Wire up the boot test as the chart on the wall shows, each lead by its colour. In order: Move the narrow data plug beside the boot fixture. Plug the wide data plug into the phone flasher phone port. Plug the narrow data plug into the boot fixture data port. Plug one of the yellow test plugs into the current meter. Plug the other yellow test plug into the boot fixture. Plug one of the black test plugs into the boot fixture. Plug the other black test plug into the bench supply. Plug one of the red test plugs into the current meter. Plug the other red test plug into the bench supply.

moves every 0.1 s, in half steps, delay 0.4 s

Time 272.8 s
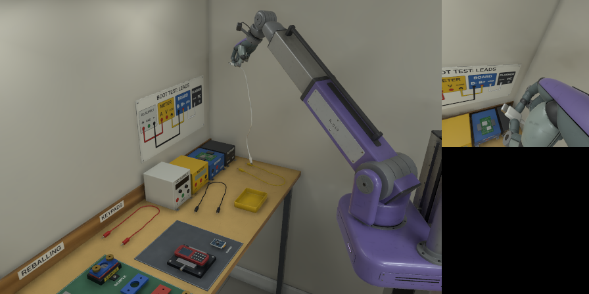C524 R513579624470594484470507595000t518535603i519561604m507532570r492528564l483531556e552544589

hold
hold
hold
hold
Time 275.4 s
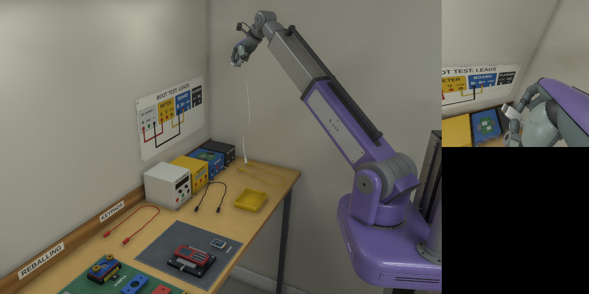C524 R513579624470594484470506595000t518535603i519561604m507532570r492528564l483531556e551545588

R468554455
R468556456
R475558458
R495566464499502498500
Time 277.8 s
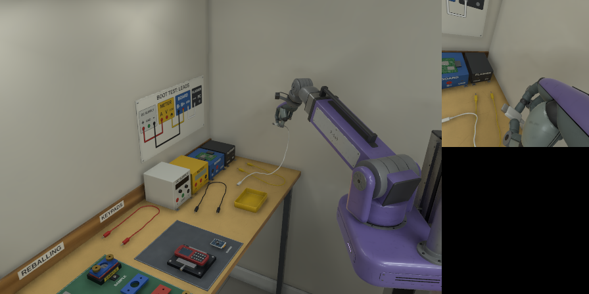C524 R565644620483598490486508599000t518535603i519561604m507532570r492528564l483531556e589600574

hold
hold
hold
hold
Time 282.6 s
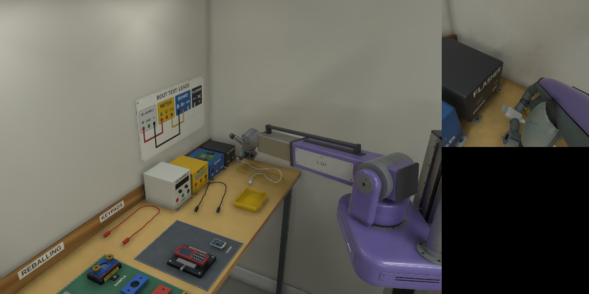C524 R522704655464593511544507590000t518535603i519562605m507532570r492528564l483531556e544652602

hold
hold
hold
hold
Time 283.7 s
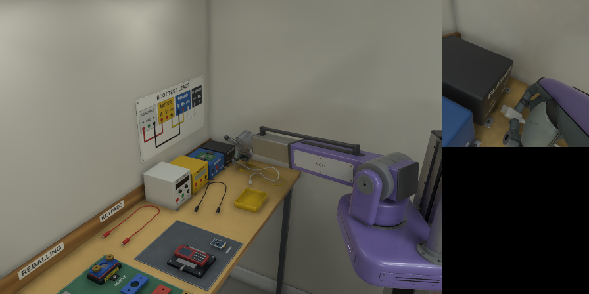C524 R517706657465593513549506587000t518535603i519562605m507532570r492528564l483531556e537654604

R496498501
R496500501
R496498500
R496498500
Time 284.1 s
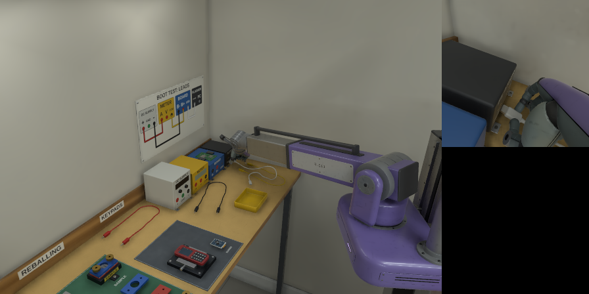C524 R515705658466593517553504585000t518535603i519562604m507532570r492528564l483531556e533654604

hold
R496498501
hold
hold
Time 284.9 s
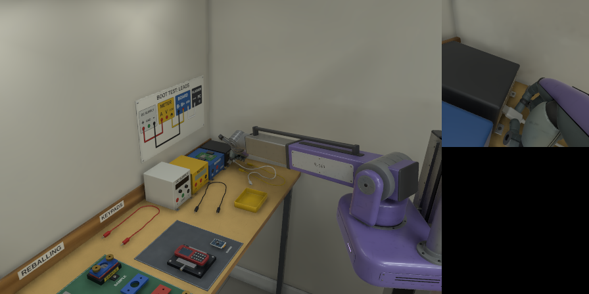C524 R514705659466593517553504585000t517535603i519561604m507532570r492528564l483531556e533655605

hold
hold
hold
R497494499495500491500t501507497i501492496
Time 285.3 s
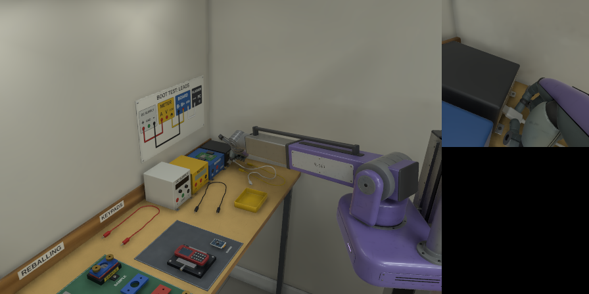C524 R514705659466593517553504585000t517535603i519561604m507532570r492528564l483531556e533655605

R497492499487500483500t501508496i501491495
R498492501485500478500
R498492501484500476500
R498492501484500476500
R496492500485498478500
R496494500490498485500
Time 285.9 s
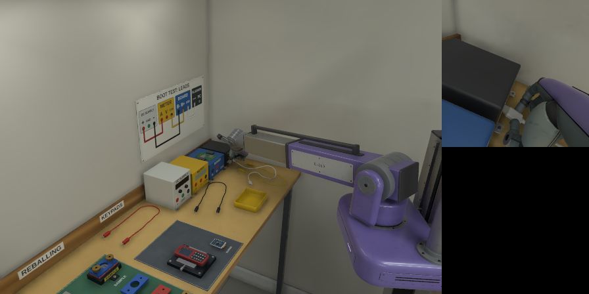C524 R514705659473596512553505584000t517535603i518561604m507532570r492528564l483531556e529652608

hold
hold
R496498500t503512493i503488493m500500501r500501499l500500502
R494498500t504521486i505480485m500500502r500501500l500500503
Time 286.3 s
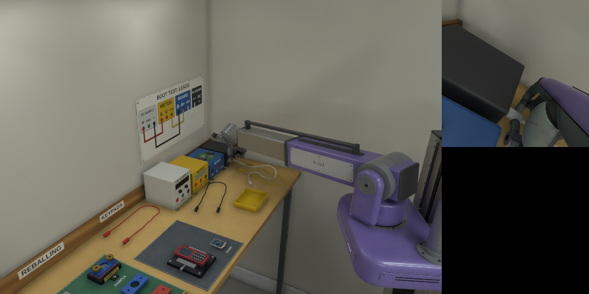C524 R514704658489599501554505584000t517535603i519561604m507532570r492528564l483531556e522649612

R492500501t506529477i507473475
R487500501t506529477i505473475m500500501r500500499l501500501
R485500501t507530476m500500499l501500500
R485500501r500500498
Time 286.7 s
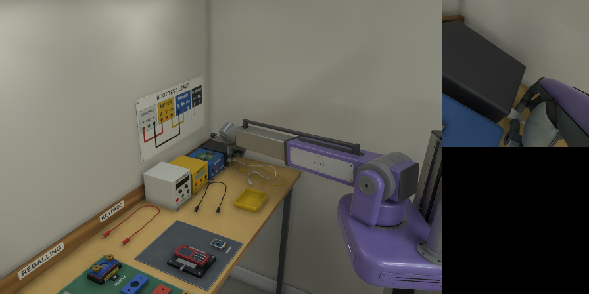C524 R514704658490599501554505584000t517536603i521561604m507532570r492529564l483531557e522649613

R484500502t508530475
R482500503
R481500505
hold
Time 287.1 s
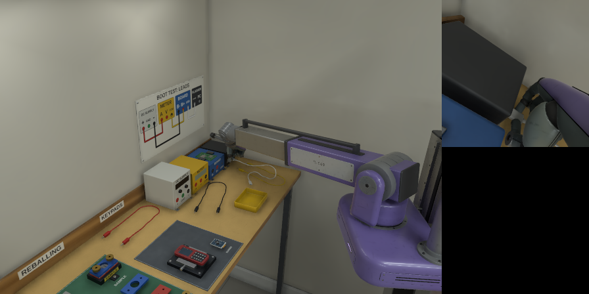C524 R514704659490599500554505584000t515537603i519561603m507532571r492529565l483531557e521649613

R485502501
hold
R489498500t507528475m500500499r499500498l501500500
hold
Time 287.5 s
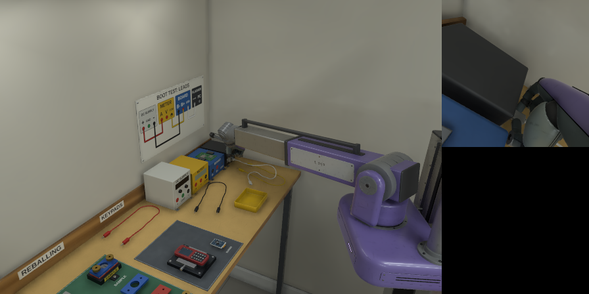C524 R512704660489599500554505584000t515537604i519561603m507532571r492529565l483531557e520649614

hold
hold
hold
hold
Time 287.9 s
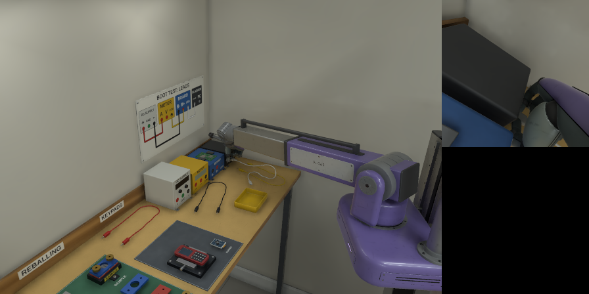C524 R512704660490599501554505584000t515538603i519561603m507532570r492529564l483531557e520649614

R497496499t507524480i506474480
R503494497502500499500t505518488i504480488r500500499l501500500
R503496497t501507496i501493497l501500500
Rt499500500i500501500r499500500l500500501
R501496497t499500499r499500500l500500501
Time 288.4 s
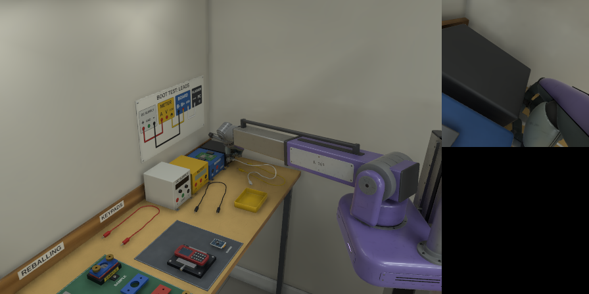C524 R512704660490599501554505584000t515538603i519562603m507532570r492529564l483531557e520649614

Rt500500499i500501499r499500500l500500501
Rt500500499r500500499l501500500
Rt499498500i499502500
Rt500493500i499504501m500501505r500500503l501500504
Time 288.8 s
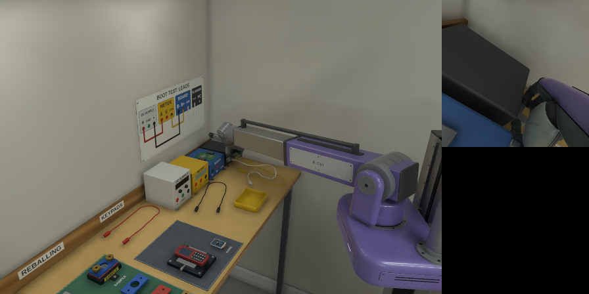C524 R512704659490599501554504584000t515537604i518563604m507532570r492529564l483531557e520649613

Rt501491500i499505501r500501507l500500504
Rt503494500m500502512r500501506l500501509
R501498497502500499500i500500501m500501506l500500505
R507500495507498506500i500498501r500501503l500500506
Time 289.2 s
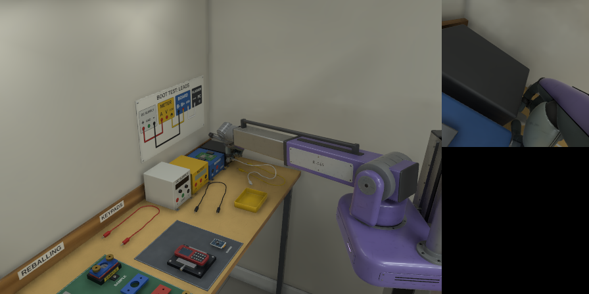C524 R512704659490599501554504584000t514535604i518565603m507532570r492529564l483531557e520649613

R514502492512498515500t501501500m500501505r499501503l500500505
R522502491518498523500r499501503
R525504488521498526500m499501505r499501503
R524504489520496524500m499501503r500501503l501501502
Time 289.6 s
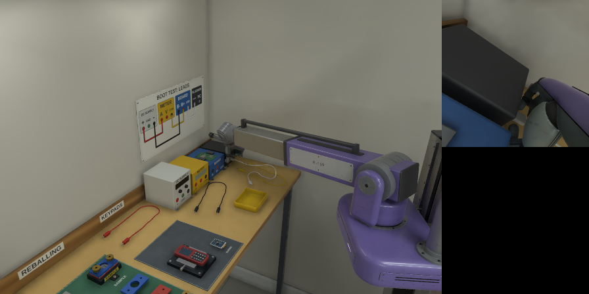C524 R512704659490599502554504584009t517528604i517569605m507534580r492530571l482531564e521650612

R518502491516498520500m500501502l501501502
R510500494m500502502
R503500497503500503500l500501502
hold
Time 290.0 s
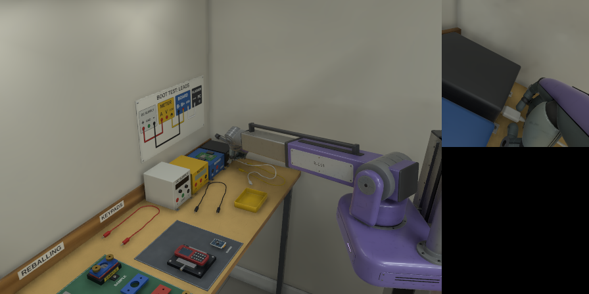C524 R516705658474596514552501585007t518529604i518567605m506535584r491531576l482531568e533653604

hold
Rt500501501i500498500
Rt500505500i501495499
hold
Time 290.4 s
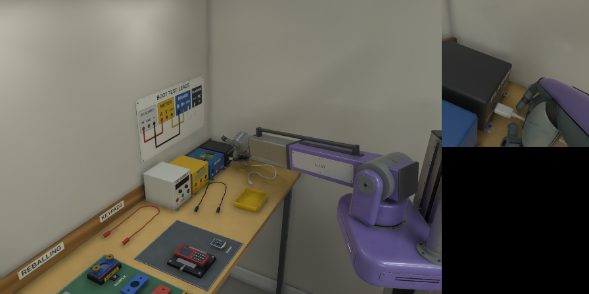C524 R517705657468593519551500586008t518529604i518567605m506536587r491532578l482532570e536655602

Ri501495499
Ri501495499
Ri500495499
Rt500501500i500495499
Rt500503500i500496499
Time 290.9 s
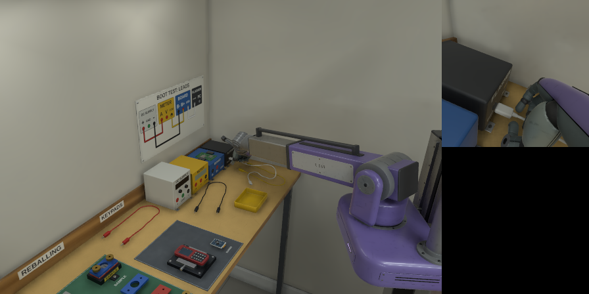C524 R517705657468593519551500586002t518533604i518563605m506537587r491532578l482532570e536655602

Rt500504500i501496499
Rt500504500i501496499
Rt500504500i500499500
Rt500501499i500498499
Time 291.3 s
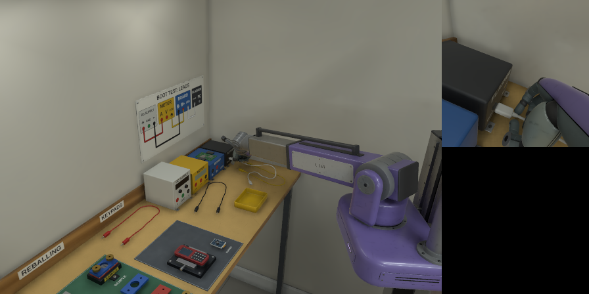C524 R517705657468593519551500586000t518535604i519557604m506537587r491532578l482532570e536655602

Rt501508495i501492494m500498497r500499497l501500498
Rt502513491i503486490m500498496r500499496l502499496
Rt502515490i503485489m500498496
Rm500498496r500499496l502499496
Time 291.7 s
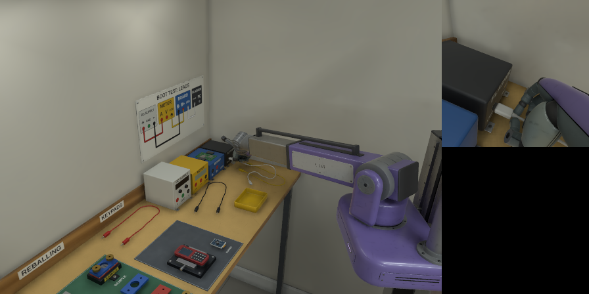C524 R517705657468593519551500586000t517538604i519556604m506537587r491532578l482532570e536655602

Rm500498496r500499496l502499496
Rm500499496r500499496
Rm500499496r500499496l501499496
Rt502516490i503485488m500499496r500499496
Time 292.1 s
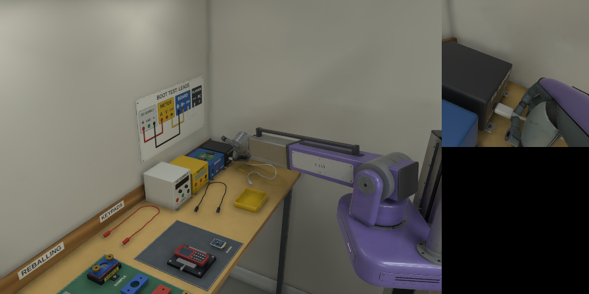C524 R517705657468593519551500586000t518539603i520554603m506535583r492531575l483531567e536655602

R499498498t502517489i503484487m500499496r500499496l500500497
R497500499m500499496r500499496
R496500500m501499496r500499496l500501498
R494498500m501500496r500500496
R492498501r500500496l500501499
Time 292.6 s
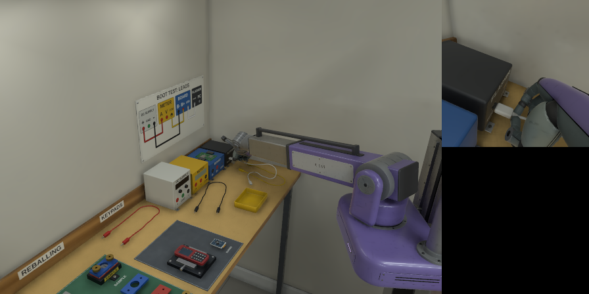C524 R517705657468593519551500586000t518540603i520554603m506532576r492529569l484530560e536655602

R489498504m500500497l500501499
R486500503m500500498r500500497
R484500504l501500500
R482498505
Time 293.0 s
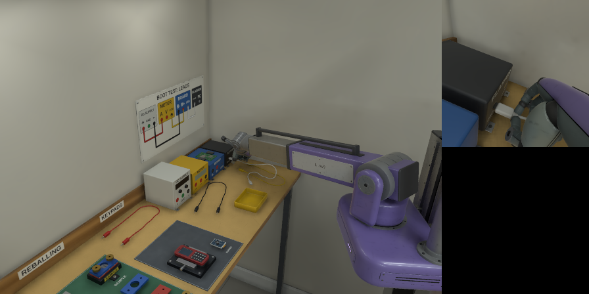C524 R517705658468593519552500586000t518540603i520554603m507532572r492529566l483530558e536655602

R485498506
R487498505
R486500503500498500500
hold
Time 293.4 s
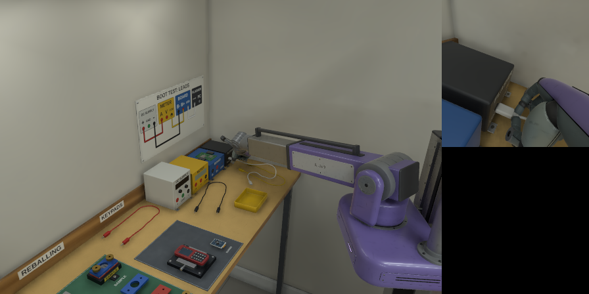C524 R516705658468593519552500586000t517540603i520554602m507532570r492529564l483531557e534655603

hold
hold
hold
R496500500
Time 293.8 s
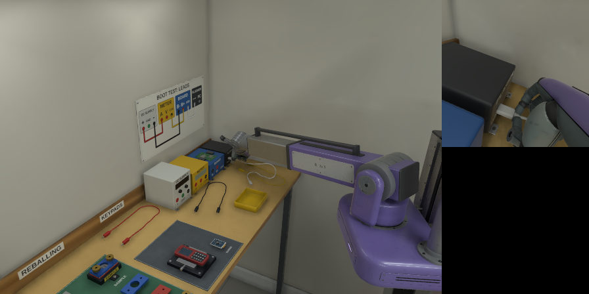C524 R516705658467593519551500586000t516540602i520554602m507532570r492529564l483531557e534655603

R500500496
R500500496
hold
R499498498
hold
Rl500500501
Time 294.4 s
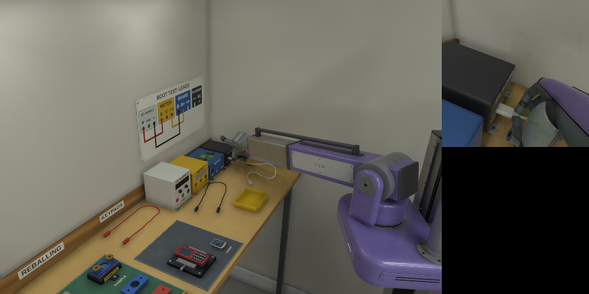C524 R516705658467593519551500586000t516540602i520554602m507532570r492529564l483531557e535655602

Rt503511494i502489492m499501504r499500502l500500502
Rt502501499i500500499m499502509r499501509l500500505
Rt501493502i498509502m499504512r499501508l500500511
Rt501491502i498510502m500503513l500502511
Rt500491502i498509502r500501503
Rt500496501i499504501m500501505r500501503l500502505
Rt501500500i500500501r500501503l500501502
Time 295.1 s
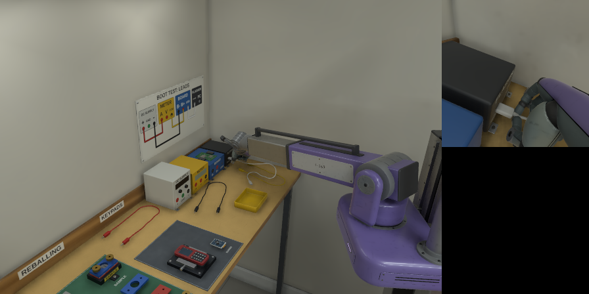C524 R516705658468593519551500586000t517540602i520555602m507533576r492529569l483531560e535655602

R503494497i500499500r500501503l500501502
R509480495500496500500t500501500m499501501l500500502
R517464489500488500500t500498500i500502500
R523454482499470498500
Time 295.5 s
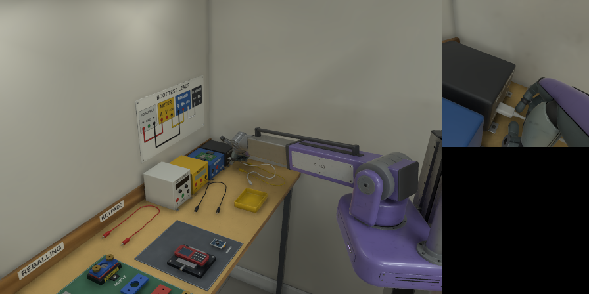C524 R516705658468593519551500586004t517531604i518565605m507536586r491531576l482532568e535655602

R526452479499454496500
R526458477498442494500
R521470477500438494500
R519480476499436492500
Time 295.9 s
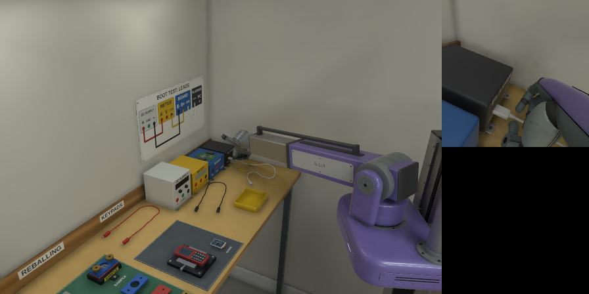C524 R518701656467593517545500589005t518531604i518565605m506537587r492531578l482532570e540650601

R517486476499438492500
R514490475502438493500
R513494473502438493500
R513498472503438492500
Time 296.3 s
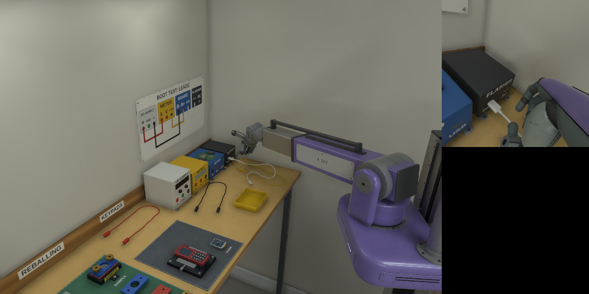C524 R523693651467595502506500600007t518530604i518566605m506537587r492531578l482532571e554643601

R511500472503436492500
R510502470505436492500
R509502469505436492500
R509504467506436493500
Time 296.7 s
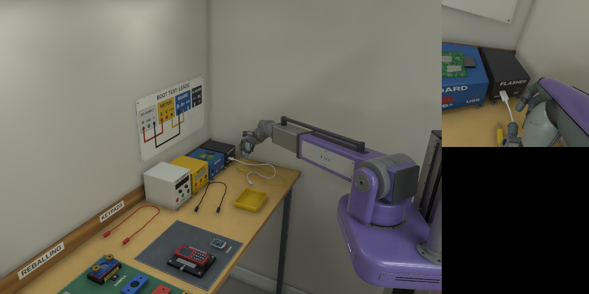C524 R526692646475596490462500593007t518530604i518566605m506537587r492531578l482532571e563641604

R509506467506438493500
R508510465509438495500
R510510464509438495500
R509512462509436496500
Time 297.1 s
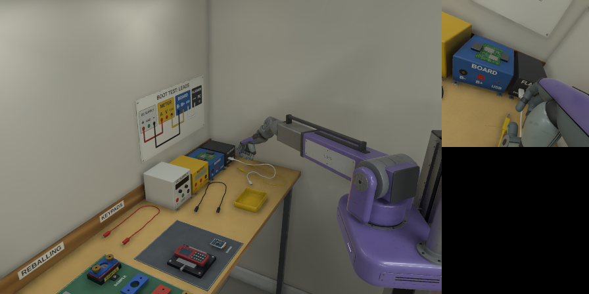C524 R528692639487598486425499567007t518530604i518566605m506537587r492531578l482532571e568641608

R508514460509438496500
R508518459510440498500
R506518461510446498500
R505518468508458499500
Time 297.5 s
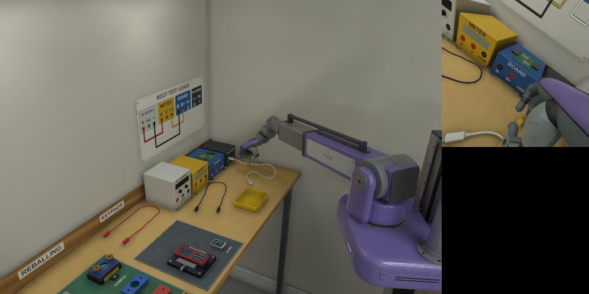C524 R530694632496599489404500528007t518530604i518566605m506537587r492531578l482532571e569642611

R504516477504472500500
R503510486503486501500
hold
hold
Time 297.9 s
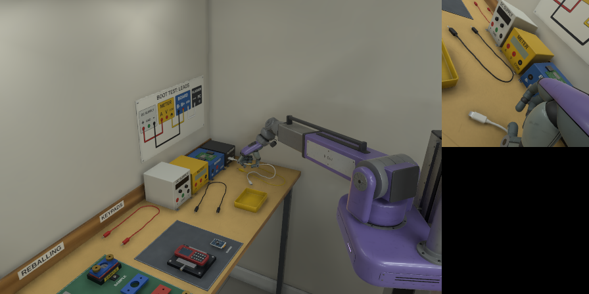C524 R532698625500600497401500487007t518530604i518566605m506537587r492531578l482532571e568645610

hold
R502514489
R504530477
R504542471499498498500
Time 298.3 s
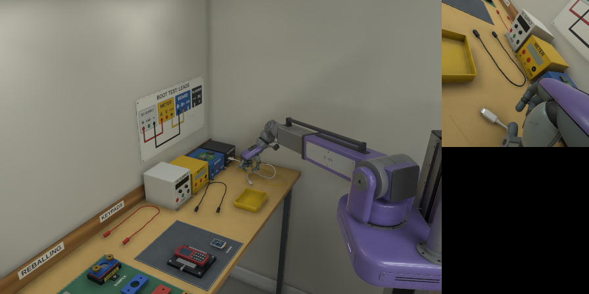C524 R532700623500600499402500478007t518530604i518566605m506537587r492531578l482532571e568646610

R503544475
R502540484
R503534492t500502500i500498500
R501518497t499505500i500495500
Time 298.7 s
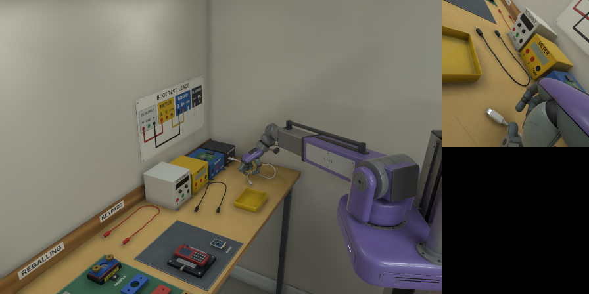C524 R533705619500600498403500477007t518530604i518566605m506537587r492531578l482532571e568651607

R500506500i500495499
R502506499t500504500
R502506499i500496500
Ri500496500
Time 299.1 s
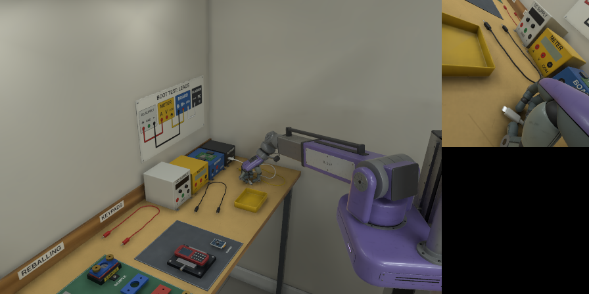C524 R533712617501600498403500477004t518531604i518564604m506537587r492531578l482532571e568656605

Rt501500500i500501501
Rt500500499i500499500m501499499r500500498l501500499
Rt501503498i501497499m501498496r500499496l502499496
hold
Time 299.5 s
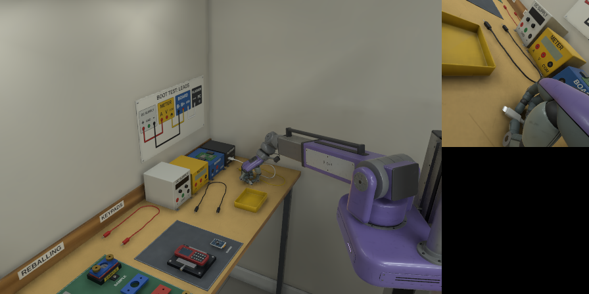C524 R533712617501600498403500477000t517535604i519560604m506537587r492531578l482532571e568656605

Rt501504499i501496499m500498496r500499496l502499496
R502504499i500496499m500498496r500499496l502499496
Rm500498496r500499496l501499496
Rt500503499m500499496r500499496l501499496
R500494500m500499496r500499496l501500497
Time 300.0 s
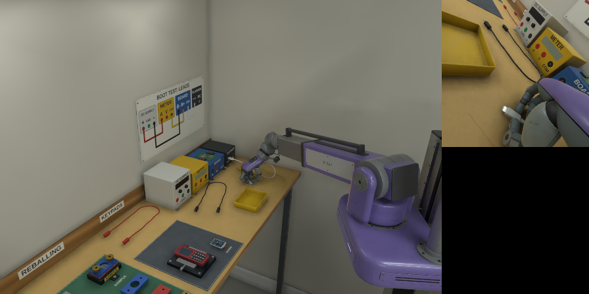C524 R533712617501600498403500477000t518536603i519559603m507535583r492530575l483531566e568657605

R500484500500502500500i501495499m500499496r500499496l501500497
R498476501500506500500i501495498m500499496r500499496
R497472503498512501500m500499496r500499496l500500498
R493472509494528500500m500499496r500499496
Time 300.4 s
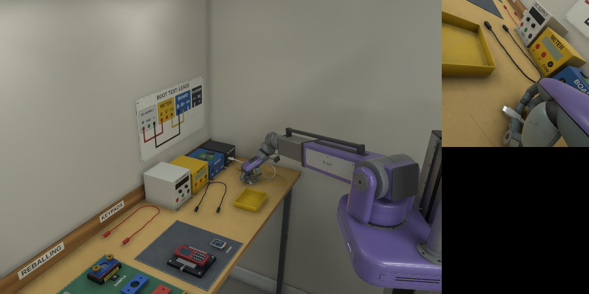C524 R533712617501600498403500477000t518536603i519559604m507533578r492529571l484530561e568656605

R489476515491544499500
R486480518489554498500m500500497r500500497l500501499
R484482519489560500500
R484484521490562502500
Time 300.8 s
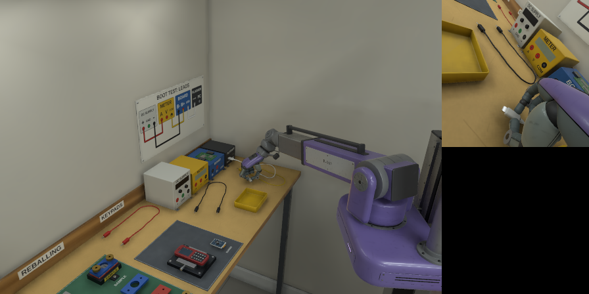C524 R532707618500600496401500488000t518536604i519559604m507532574r492528567l484530558e569652604

R486486520491562504500
R484488521491562504500m500501499r500501498
R484488519491562505500
R482490520491562505500
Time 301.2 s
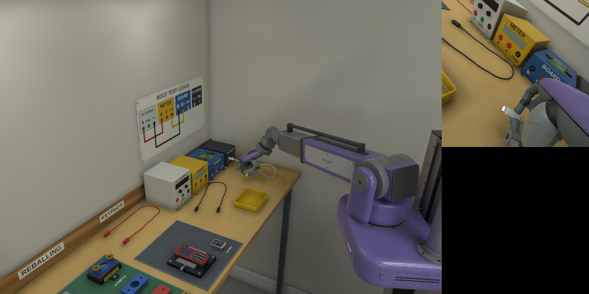C524 R529703622497599488404501529000t518536604i519559604m507532571r492528565l483531557e568649601

R482494520493562505500
R482496520494562507500
R481496518495562508500
R482498520497562508500
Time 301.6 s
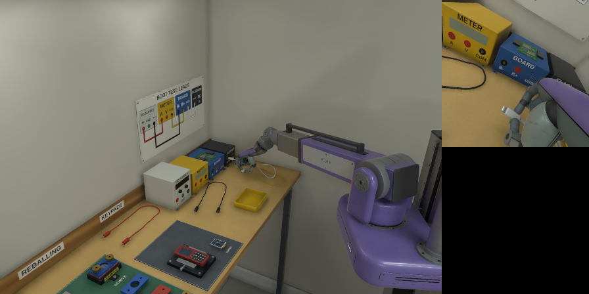C524 R525701627487598484427502568000t518536604i519559604m507533570r492529564l483531557e565648596

R480500521497564508500
R480502521497564508500
R479504519497562508500
R477506519498562507500
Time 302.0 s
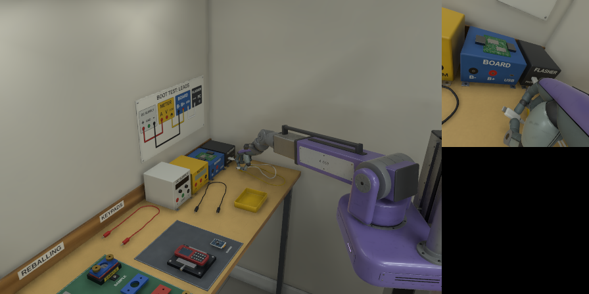C524 R521701631476596487463503593000t518536604i519559604m507533570r492529564l483531557e559648591

R478508521498562507500
R476512522500562506500
R476514522500558506500
R479514517501544504500
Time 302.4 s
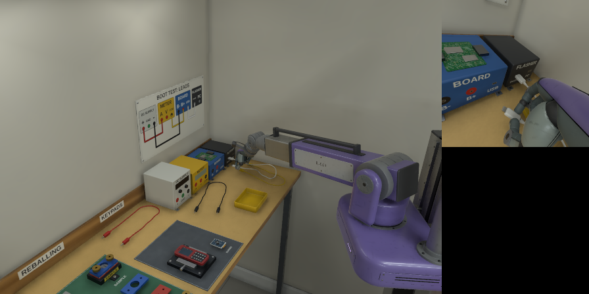C524 R517702636467594498507504600000t518536604i519559604m507533570r492529564l483531557e548650588

R482512513501530502500
R490506506501514502500
hold
R502498499500500500500
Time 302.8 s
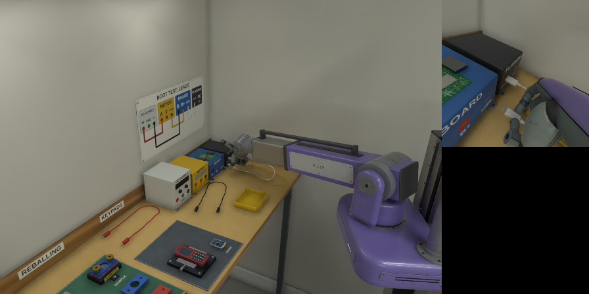C524 R512704641464593512545505589000t518536604i519559604m507533570r492529564l483531557e535653589

hold
R500498500
R493500503496502501500
R483500506493502505500
R481500507493502505500
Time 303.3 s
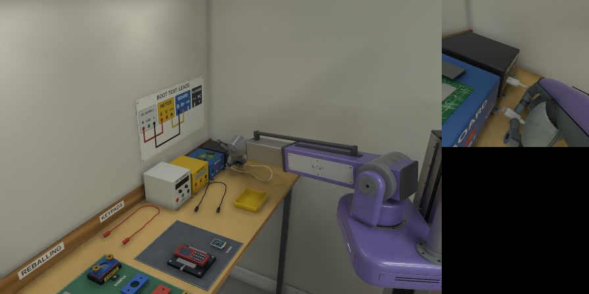C524 R510705642465592514550506586000t518536604i519559604m507533570r492529564l483531557e532654590

R485498506
R491498504
R496498501
R498498501
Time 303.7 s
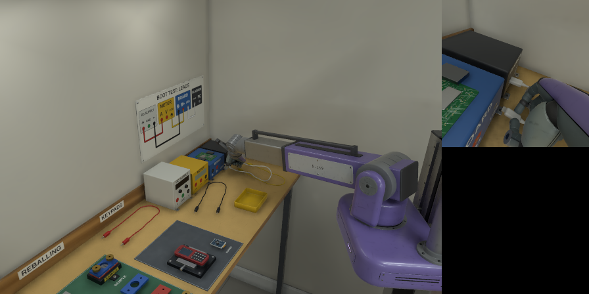C524 R508706643463592512551510585000t518536604i519559604m507533570r492529564l483531557e530653592

R498500501
R496500501
R496498501i501494497r499500498
hold
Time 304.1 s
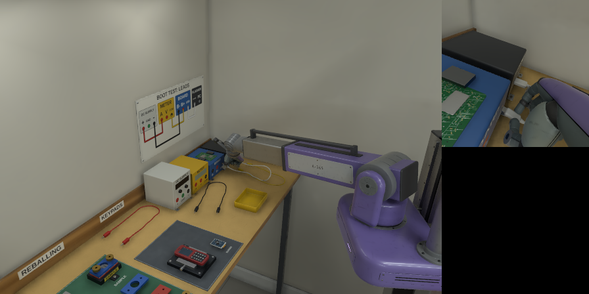C524 R506706644463592511551510585000t518536604i519559604m507533570r492529564l483531557e529653593

R497498499
hold
hold
R498498501
